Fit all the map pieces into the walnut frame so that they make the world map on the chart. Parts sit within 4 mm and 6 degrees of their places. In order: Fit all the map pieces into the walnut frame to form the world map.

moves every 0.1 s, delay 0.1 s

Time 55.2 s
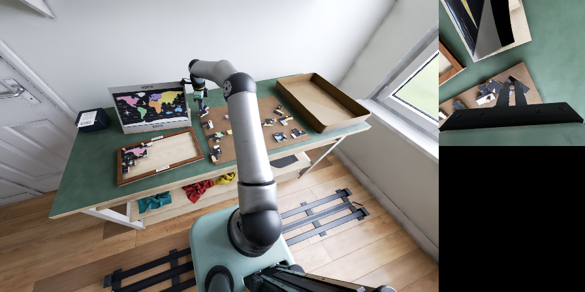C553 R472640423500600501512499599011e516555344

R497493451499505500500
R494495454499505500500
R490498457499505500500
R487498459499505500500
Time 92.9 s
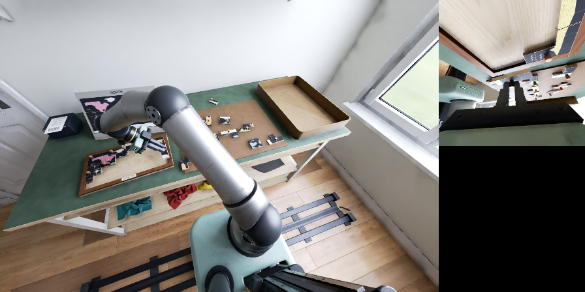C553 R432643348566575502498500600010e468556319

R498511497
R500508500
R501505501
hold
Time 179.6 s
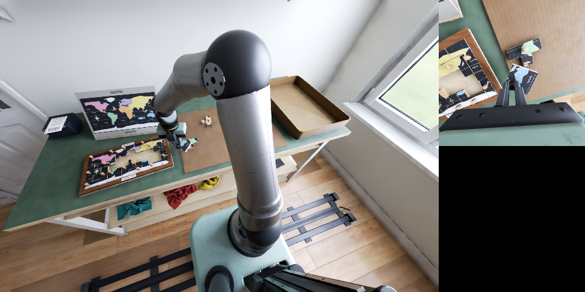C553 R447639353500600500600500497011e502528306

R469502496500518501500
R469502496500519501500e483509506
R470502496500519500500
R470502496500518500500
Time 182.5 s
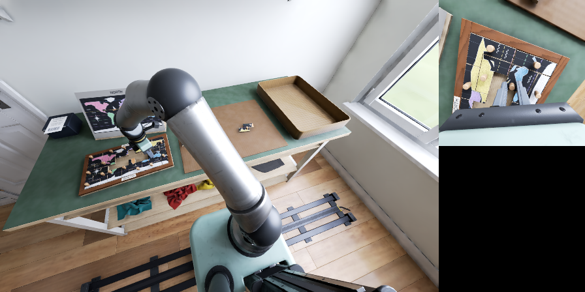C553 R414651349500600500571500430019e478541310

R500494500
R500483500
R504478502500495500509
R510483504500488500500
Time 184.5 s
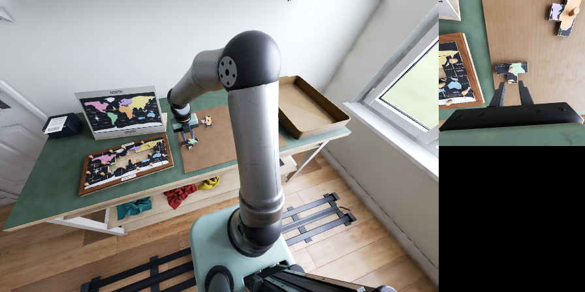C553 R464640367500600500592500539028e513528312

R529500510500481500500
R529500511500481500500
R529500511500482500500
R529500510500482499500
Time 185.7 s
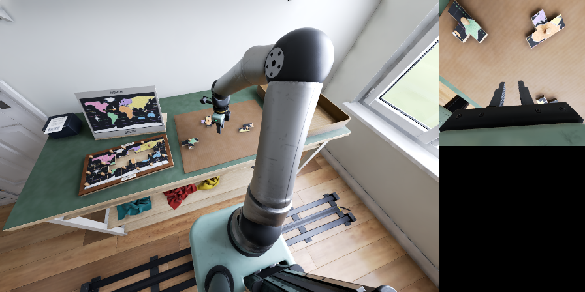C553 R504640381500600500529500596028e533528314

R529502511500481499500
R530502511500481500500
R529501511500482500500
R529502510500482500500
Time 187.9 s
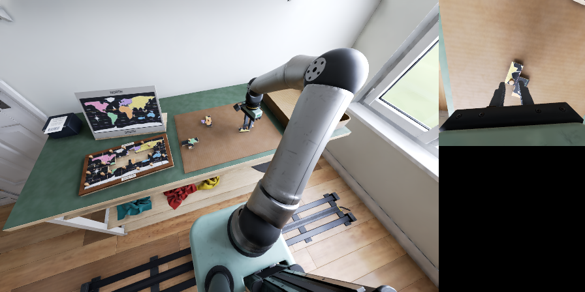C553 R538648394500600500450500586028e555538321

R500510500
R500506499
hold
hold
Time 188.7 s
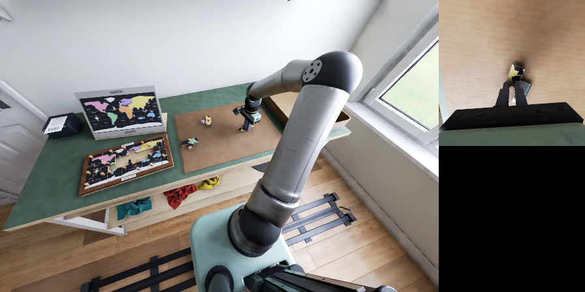C553 R538652394500600500450500586011e556539323

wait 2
R500487500
R498476499500501500500
R492475497500508500500
R485480496500515500500
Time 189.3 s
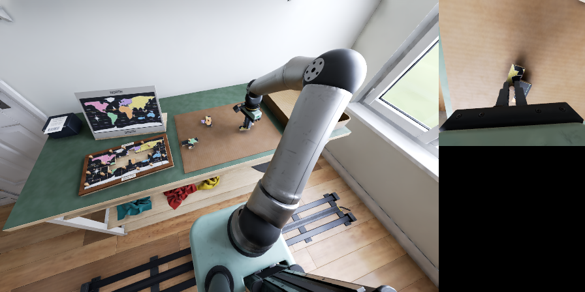C553 R537645393500600501452499588011e553536319

R477486493500518500500
R471492490499518500500
R469496491499518500500
R469498491500519500500
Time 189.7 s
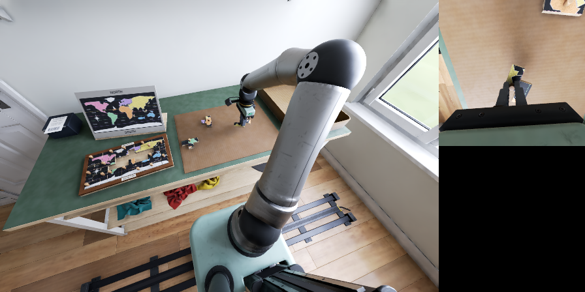C553 R528640391500600500474500597011e547532317

R469498490500519500500
R468498490500518500500
R468498491500518500500
R469498491500518500500
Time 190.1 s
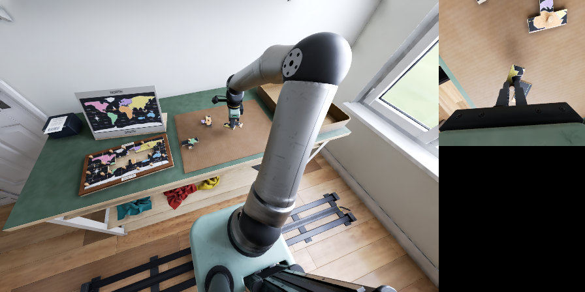C553 R512639386500600500506500600011e537529315

R469498490500518500500
R469499490500519501500
R468499490500519501500
R469499491500518500500
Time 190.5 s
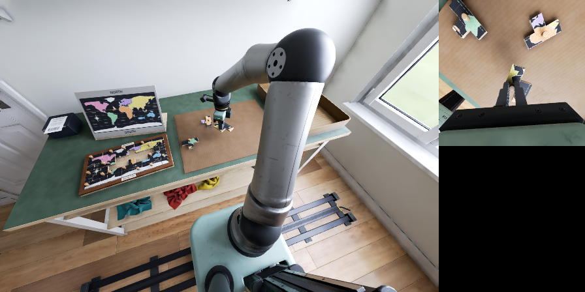C553 R498638382500600500535500594011e529528314

R469499491500518500500
R468499491500518500500e488501501
R469499490500518500500
R469500490499519500500
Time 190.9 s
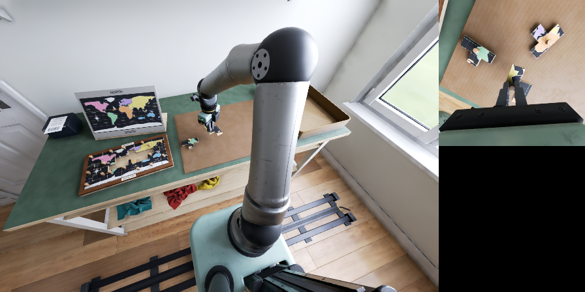C553 R484638377500600500560499580011e523528314

R468500490500519501500
R469500491500518501500
R469499491500518500500
R468500491500519500500
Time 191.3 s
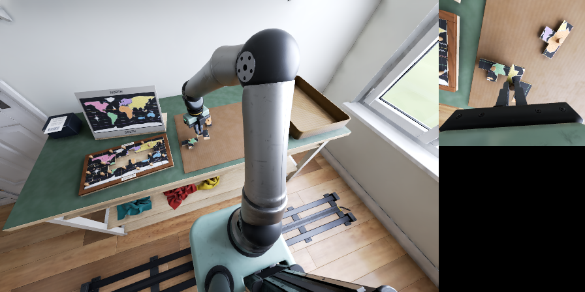C553 R470637373500600500580500560011e516529314

R469501490500519500500
R469500490500518500500
R469500491500518500500
R468501491500518500500
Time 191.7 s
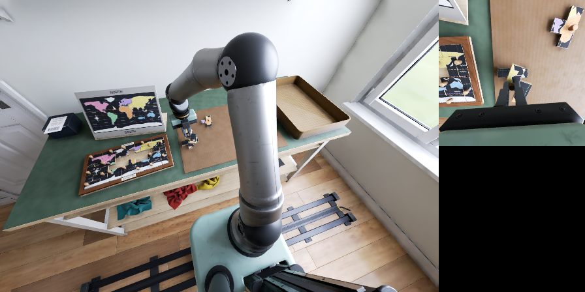C553 R456638369500600500594500534011e508530314

R469501490500519500500
R469501490500519501500
R469501490500518501500
R468502491500518500500
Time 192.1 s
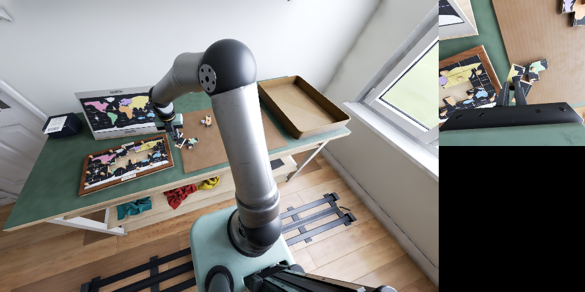C553 R443638365500600500600500509011e501532314

R468502491500518500500
R469501490500518500500
R469502490500519500500
R469502491501519500500
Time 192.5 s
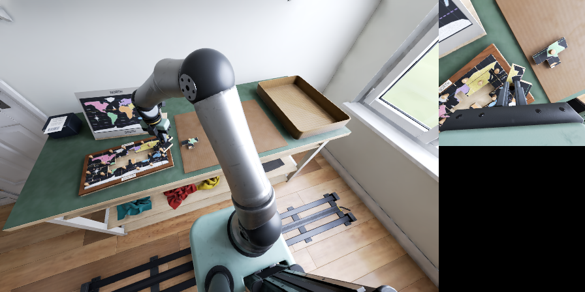C553 R427639360500600500597500477011e490536313

R469502491501518500500
R468502490500518501500
R468504490500518501500
R471506491500518500500
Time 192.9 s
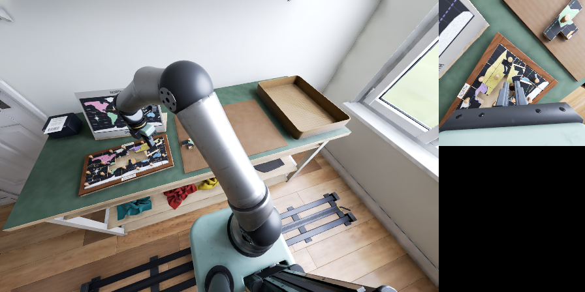C553 R413640356500600500587500450011e480541312

R477509493500516500500
R485513496500513501500
R493514498500507501500
R498512499500502500500
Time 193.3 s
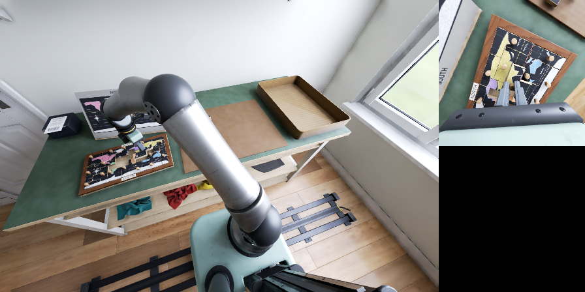C553 R404645353500600500573500432011e473546312

R500508500
R500504500
R500502500e501501504
hold
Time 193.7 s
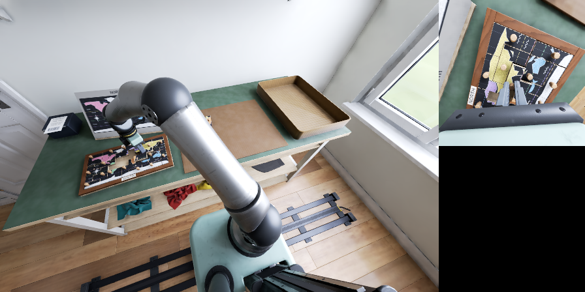C553 R404648353500600500573500431011e473547313

hold
hold
R501501500500501500500
R501502500
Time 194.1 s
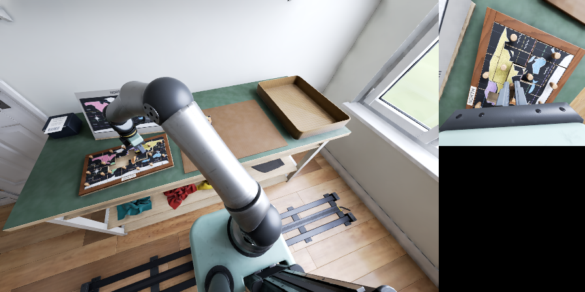C553 R404648353500600500572500431011e473547313

R500504500
R500506500
R500506500
R501504500
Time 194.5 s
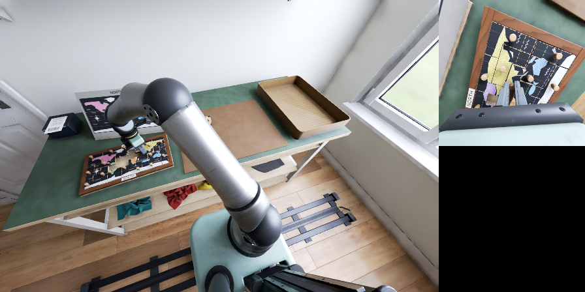C553 R404651353500600500572500431011e472547313

hold
hold
hold
R500500500500500500510
R500500500500500500508
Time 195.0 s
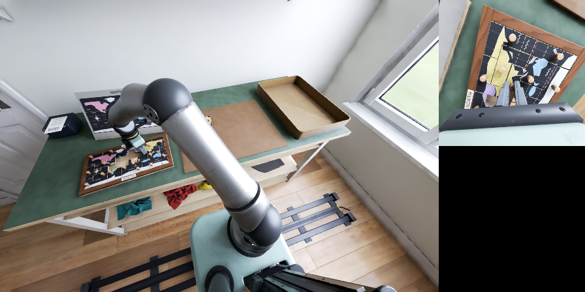C553 R405651353500600500572500431012e472548313

hold
hold
R500496500
R500485500
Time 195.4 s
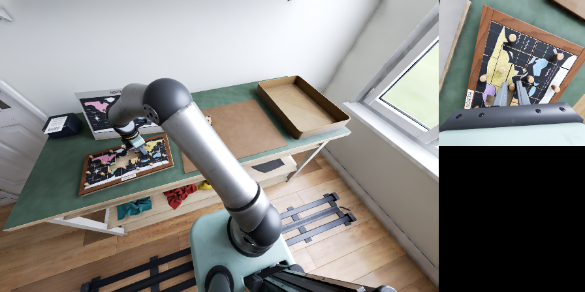C553 R405651353500600500572500431019e473547313

R502478502500497500509
R507481506500490500500
R514488511500484500500
R521493515500482500500
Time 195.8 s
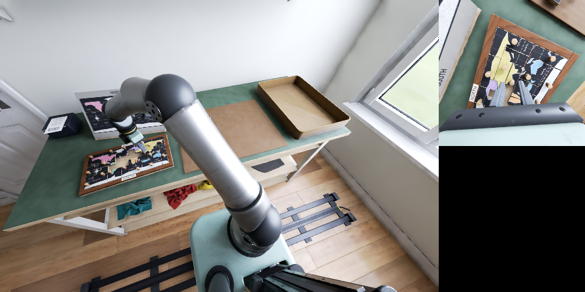C553 R407643355500600500579500439028e477544313

R524496517500481500500
R525497518500482499500
R525497519500482500500
R526498518500481500500
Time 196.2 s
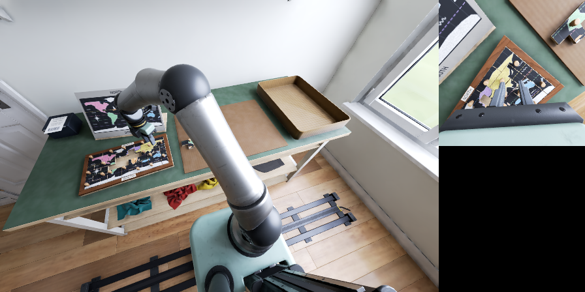C553 R417641363500600500593500464028e485541317

R526498519500482500500
R524498518500482500500
R525499518500482499500
R525499518500482499500
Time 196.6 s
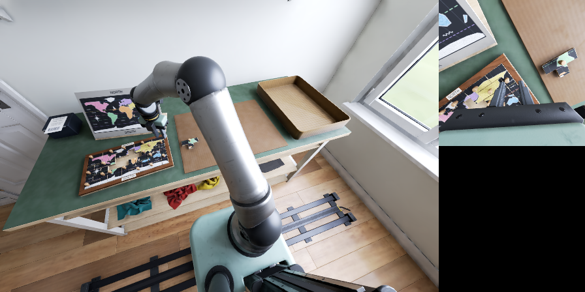C553 R429640371500600500600500492028e492540320

R525499519500482500500
R525499519500482500500
R525499518500481500500
R525500518500481500500
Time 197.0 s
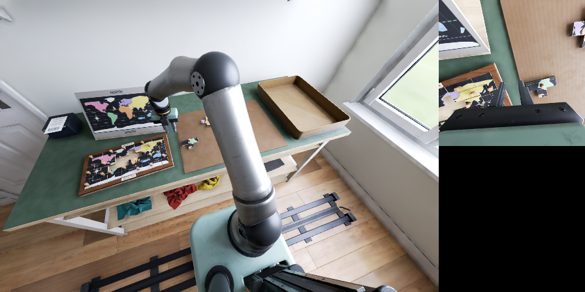C553 R440640379500600500598500520028e500540324

R525501518500482500500e519502511
R525501518500482500500
R526500519500482500500
R525500518500482499500
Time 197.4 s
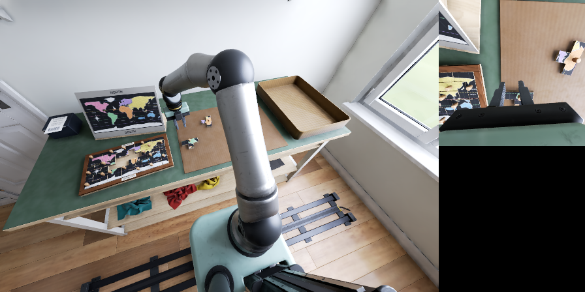C553 R451640387500600500588500548028e508541329

R525502518500482499500
R525502518500482500500
R526502519500482500500
R525502519500482500500
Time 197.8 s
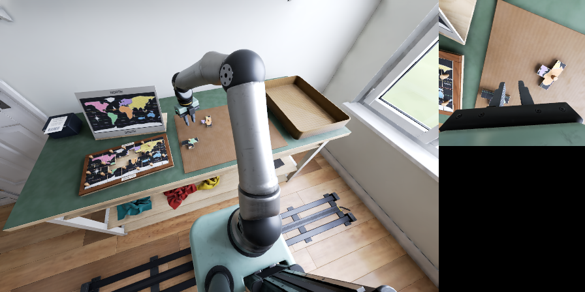C553 R463640396500600500571500570028e514542332

R524502518500481500500
R525502518500481500500
R525503518500482500500
R525503518500482500500
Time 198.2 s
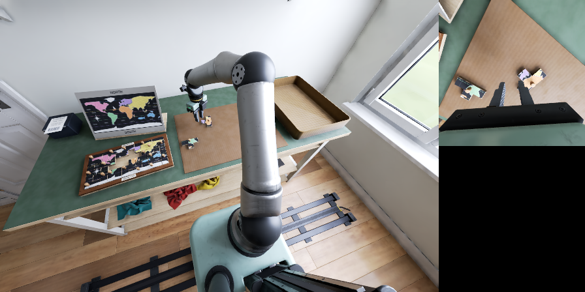C553 R474641404500600500548500588028e522545336

R523503517500483500500
R517503512500485500500
R510504507500489500500
R504506503501494500500
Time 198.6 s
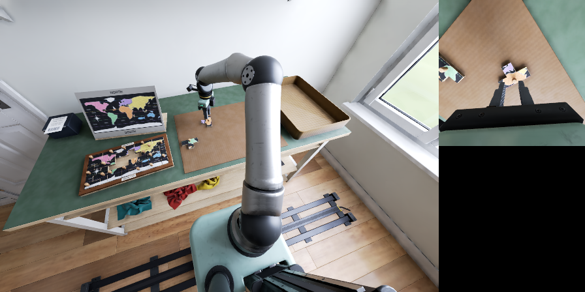C553 R483643410500600500525500597028e526549340

R501508501
R500507500
hold
R500501500
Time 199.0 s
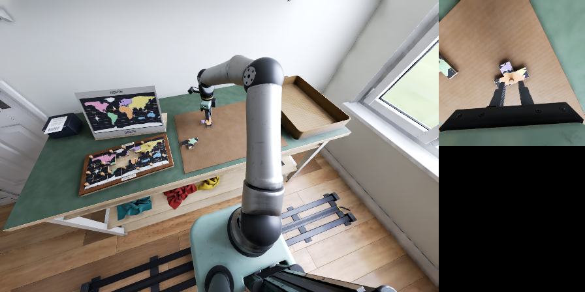C553 R484646411500600500521500598028e527549340

hold
hold
R500507500
R501514500
R501514500
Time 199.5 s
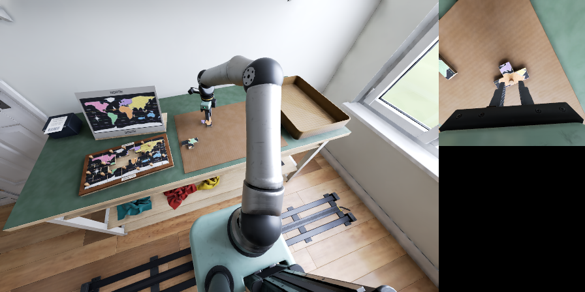C553 R484648411500600500521500598028e526550341

R500510500
hold
hold
R501500499500500500472
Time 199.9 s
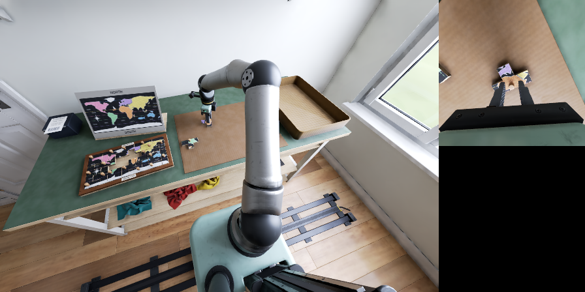C553 R484652411500600500521500598028e526551342

hold
R500500500
hold
hold
hold
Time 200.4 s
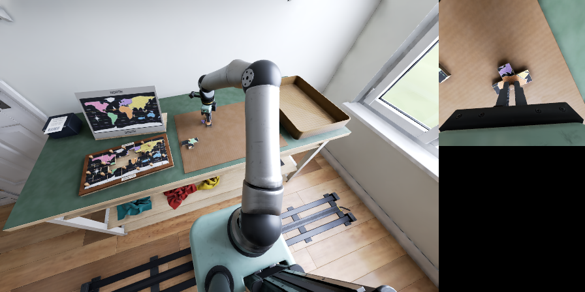C553 R484652410500600500521500598011e526551342

R500488500
R498477499500502500500e503493494
R490475493500507500500
R480479487499513500500
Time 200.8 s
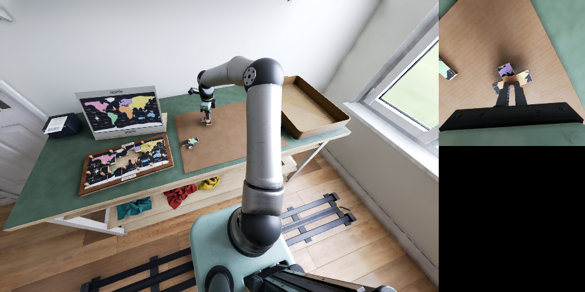C553 R482644409500600500526500596011e526548339

R468484479500515500500
R461490474500516500500
R458494472500516500500
R458496472499516500500
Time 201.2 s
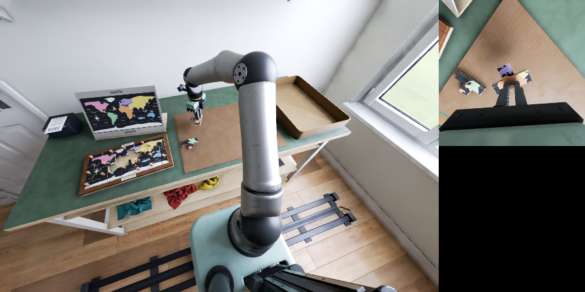C553 R468639400500600500546500589011e520544335

R459497472499516500500
R458498472500516500500
R458498472500515500500
R458499472500515500500
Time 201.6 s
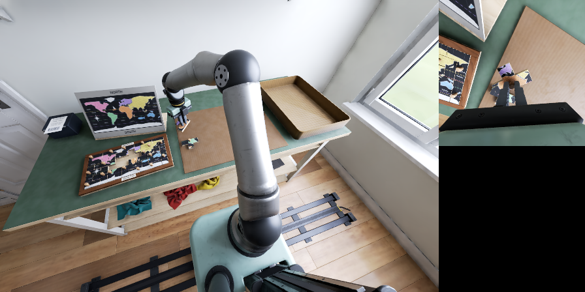C553 R447638386500600500569500573011e506541329

R458500472500516500500
R458500472500516501500
R458501472500516501500
R458501472500516500500e476505493
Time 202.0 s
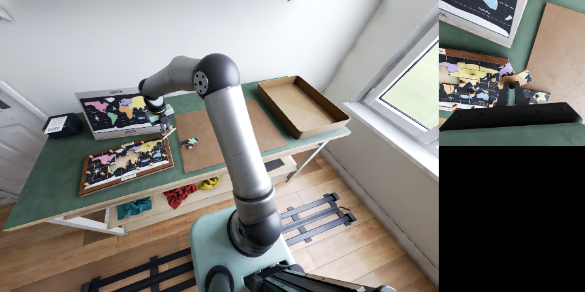C553 R428638373500600500585500553011e494542324

R458501472500515500500
R459502472500515500500
R458503472500516500500
R458503472500516500500
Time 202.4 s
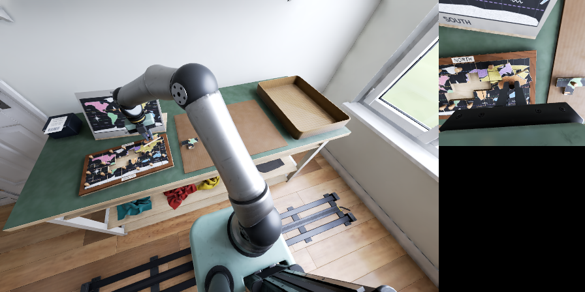C553 R409639361500600500595500531011e482546321

R459505472500516501500
R460508473500515501500
R469511479500514500500
R480513487500511500500
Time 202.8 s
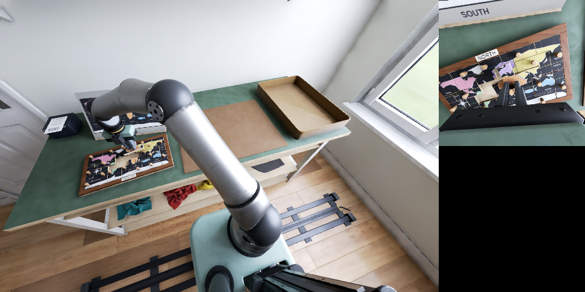C553 R393642350500600500600500508011e470552316

R491513494500506501500
R497513498
R500509500
R500504501
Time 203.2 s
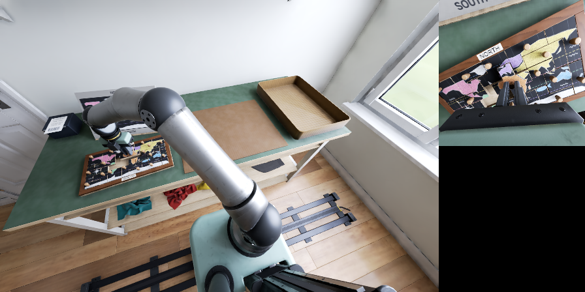C553 R390648348500600500600500502011e467554316

hold
hold
hold
R501502499
R501504499
